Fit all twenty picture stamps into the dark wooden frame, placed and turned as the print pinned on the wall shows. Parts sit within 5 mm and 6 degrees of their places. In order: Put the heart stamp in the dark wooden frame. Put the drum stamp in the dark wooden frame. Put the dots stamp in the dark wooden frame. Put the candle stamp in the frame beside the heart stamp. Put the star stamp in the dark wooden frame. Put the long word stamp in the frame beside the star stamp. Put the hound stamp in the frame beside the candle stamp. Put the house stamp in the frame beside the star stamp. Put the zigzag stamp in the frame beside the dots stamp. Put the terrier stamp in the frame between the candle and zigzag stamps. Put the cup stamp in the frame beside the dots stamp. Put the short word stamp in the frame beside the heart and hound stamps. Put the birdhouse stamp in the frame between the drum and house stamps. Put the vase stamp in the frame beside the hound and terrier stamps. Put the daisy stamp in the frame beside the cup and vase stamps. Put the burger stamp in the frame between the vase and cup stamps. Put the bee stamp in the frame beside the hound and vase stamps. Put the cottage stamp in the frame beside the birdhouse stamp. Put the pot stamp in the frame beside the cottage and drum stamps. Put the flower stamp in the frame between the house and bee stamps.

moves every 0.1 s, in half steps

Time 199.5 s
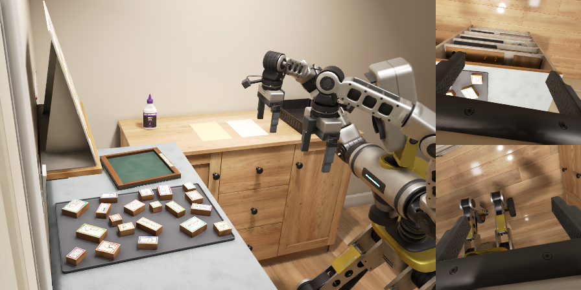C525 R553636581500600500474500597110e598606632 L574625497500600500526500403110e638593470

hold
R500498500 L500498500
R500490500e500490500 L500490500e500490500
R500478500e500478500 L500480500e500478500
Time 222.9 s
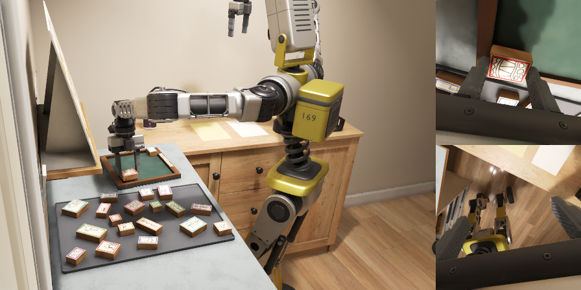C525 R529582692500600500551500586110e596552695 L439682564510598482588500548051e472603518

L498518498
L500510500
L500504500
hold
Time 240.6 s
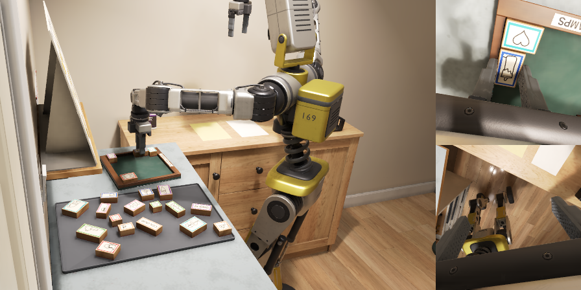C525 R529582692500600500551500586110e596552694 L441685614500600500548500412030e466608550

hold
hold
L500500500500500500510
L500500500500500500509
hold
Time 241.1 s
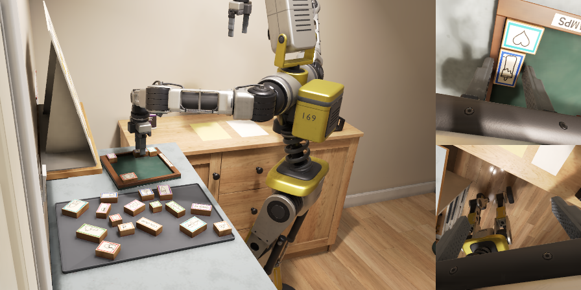C525 R529582692500600500551500586110e596552694 L441686614500600500548500412040e466608550

hold
L500498500
L500486500
L501474496
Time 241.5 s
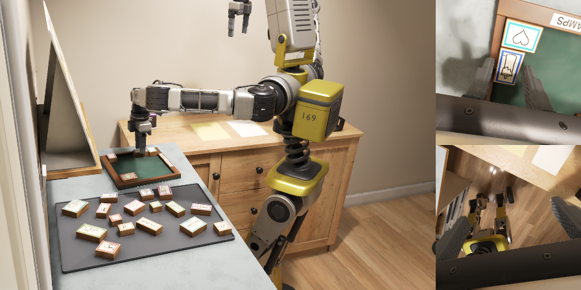C525 R529582692500600500551500586110e596552694 L441684614500600500548500412039e466608550

L505470487
L510472472500498500504
L517478438
L526486407e510480406
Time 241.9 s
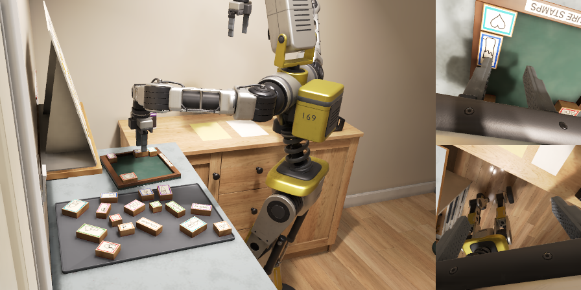C525 R529582692500600500551500586110e596552694 L444678604500600500549500413043e466604541

Re499502504 L535494385e522482386
L539498375500498500500
L540502372
L538500369
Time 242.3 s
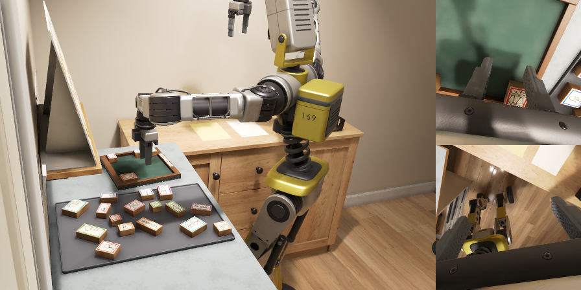C525 R529582692500600500551500586110e596552695 L452678576499600501549501413043e474602514

L541500368
L540502370498498498500
L538506369
L538510371498498500500
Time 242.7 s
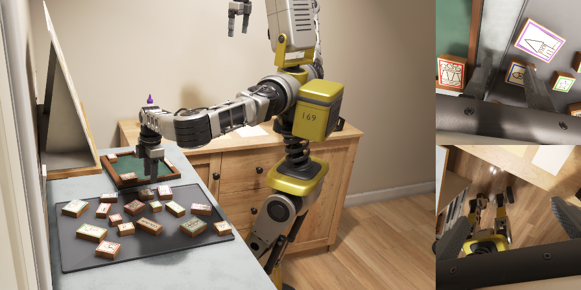C525 R529582692500600500551500586110e596552695 L460678547500600500550500413043e493606489

L536514379
L534514391
L524512419e579518468
L512508452e547514483
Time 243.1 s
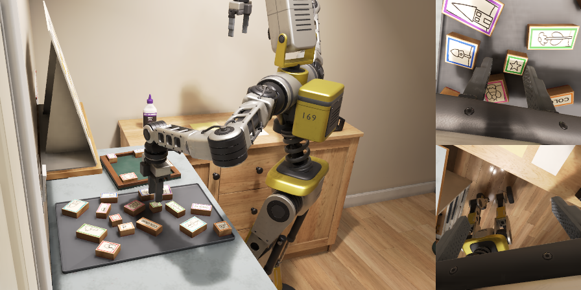C525 R529582692500600500551500586110e596552695 L466681527500600500551500414043e515610477

L507504479
L501500494500498500500
hold
hold
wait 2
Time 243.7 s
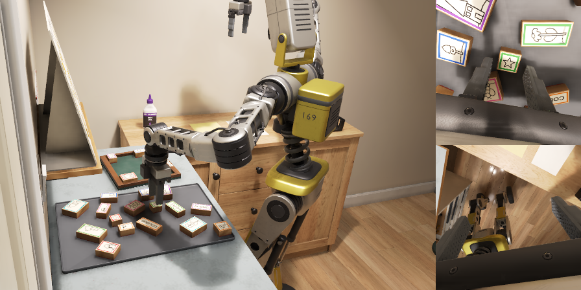C525 R529582692500600500551500586110e596552695 L467681525500600500551500414043e518610476

hold
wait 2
L500514500
L498526500
L498526500
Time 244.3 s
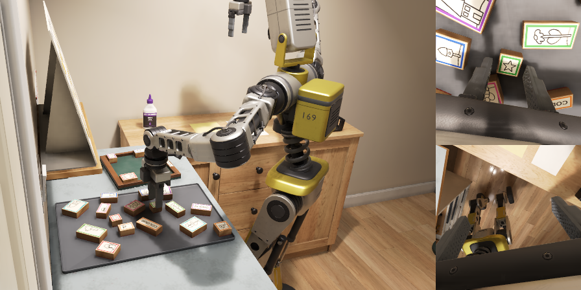C525 R529582692500600500551500586110e596552695 L467685525500600500551500414043e517610476

L500522500
L502514500500498500500
hold
hold
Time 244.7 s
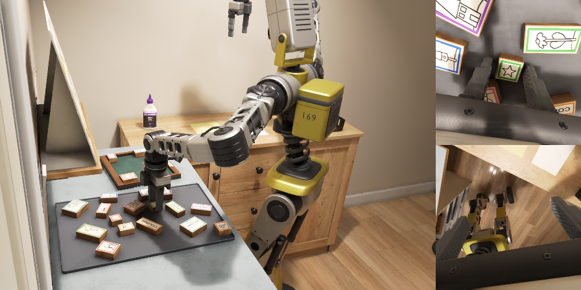C525 R529582692500600500551500586110e596552695 L467687525500600500552500415043e516610477

L500500500500500500478
hold
hold
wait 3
L500482500
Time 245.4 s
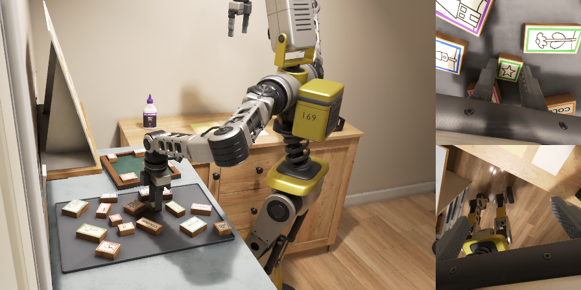C525 R529582692500600500551500586110e596552695 L467687525500600500552500415030e516610477

L500466500
L500462502500496500500
L501464506500490500500
L500472518500470500500
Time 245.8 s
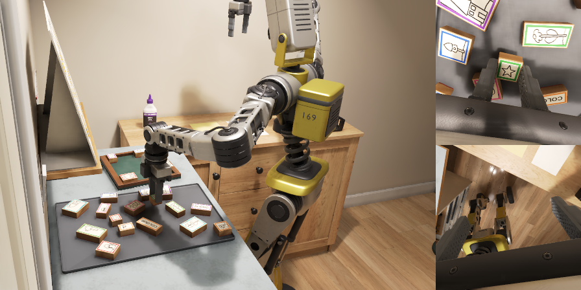C525 R529582692500600500551500586110e596552695 L467679526500600500555500416030e518610476

L501482533500450500500
L502492546500430500500
L505498552500416498500e459500518
L504500556500410498500
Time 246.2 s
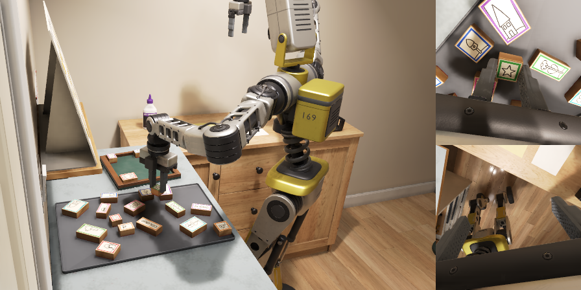C525 R529582692500600500551500586110e596552695 L468677535500600500588500453030e511609479

L502500556500408500500
L504500556500408500500
L504500556502408500500
L504500556502408500500
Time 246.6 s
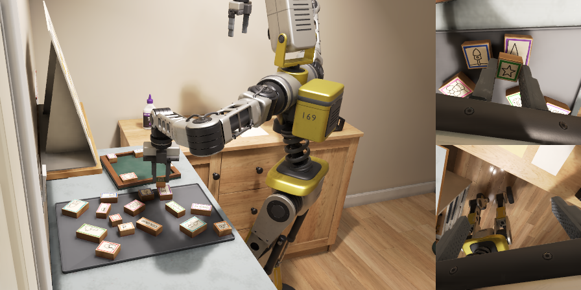C525 R529582692500600500551500586110e596552695 L468677547500600500598500521030e500607484

L504500556500406500500
L504500556500406500500
L504500556500408500500e452490541
Re502498500 L504500556500408500500e451486545
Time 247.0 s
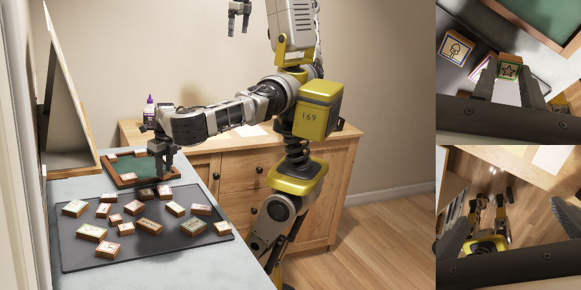C525 R529582692500600500551500586110e596552695 L470677560500600500561500579030e490605493

L504500556500408500500e455488548
L502500556500408500500e457492550
L502500556500408500500e461494549
L503504552502412500500e467498548
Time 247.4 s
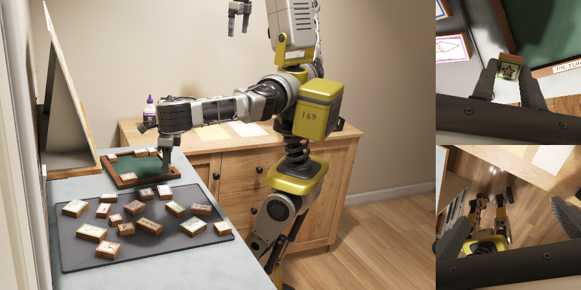C525 R529582692500600500551500586110e596552695 L470677572500600500496500600030e480603504

L504506546502422500500e472498543
L503506533500444500500
L502508521500466500500
L502508509500484500500
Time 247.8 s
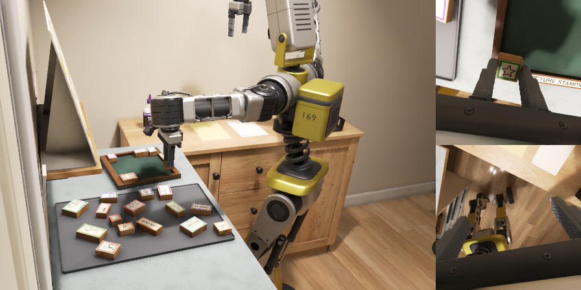C525 R529582692500600500551500586110e596552695 L471679580500600500454500589030e475603511

hold
hold
L500500500500500500500
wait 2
L498502500
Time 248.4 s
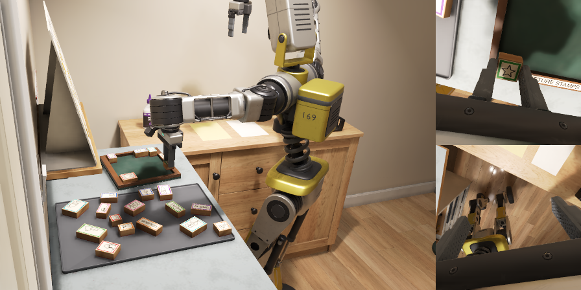C525 R529582692500600500551500586110e596552695 L471679580500600500452500588030e475603512

L498506500500498500500
L500514500
L500520500
L502522498
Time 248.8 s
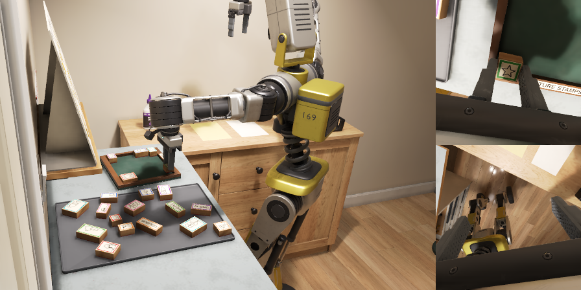C525 R529582692500600500551500586110e596552695 L471683580500600500451500587030e475604512

L504522499
L504518499
L500510500
L500504500
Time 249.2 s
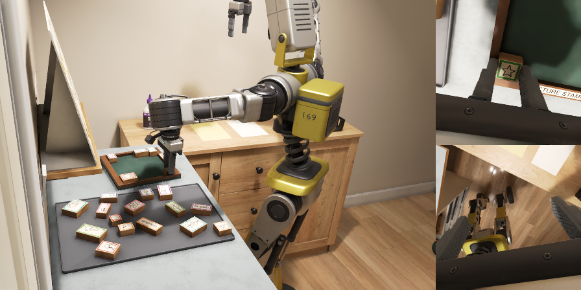C525 R529582692500600500551500586110e596552695 L472686580500600500451500587030e474606513

hold
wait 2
L500500500500500500510
L500500500500500500509
hold
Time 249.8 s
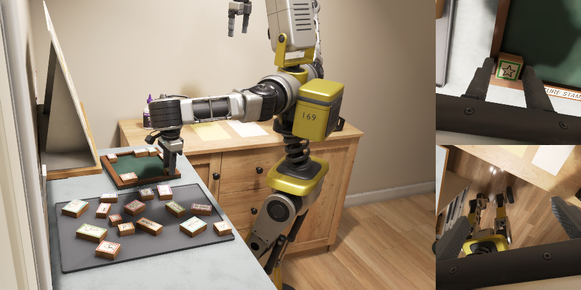C525 R529582692500600500551500586110e596552695 L472686580500600500451500587040e474606513

hold
L500494500
L500480500
L499470494500504500500
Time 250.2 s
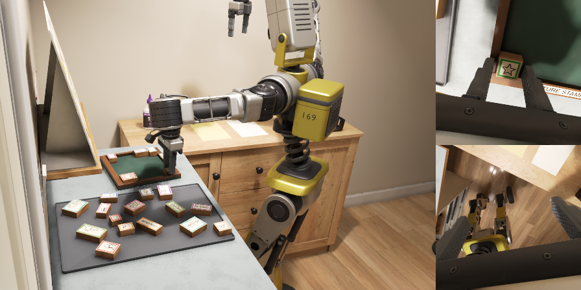C525 R529582692500600500551500586110e596552695 L472684580500600500451500587039e475605512

L498470481500508500500
L496476450500518500504
L494482415500530500500
L492490386500542500500
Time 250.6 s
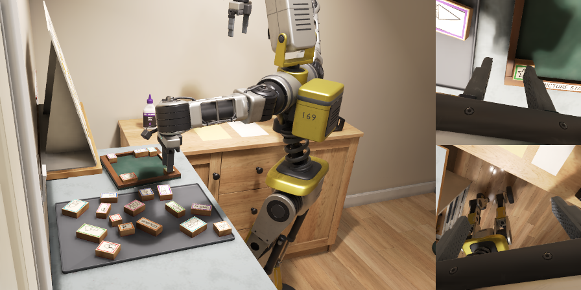C525 R529582692500600500551500586110e596552695 L471678569500600500464500593043e482604501

L491496369500550500500
L491500361498552500500
L490502359498554500500e624526427
L490504357500554500500
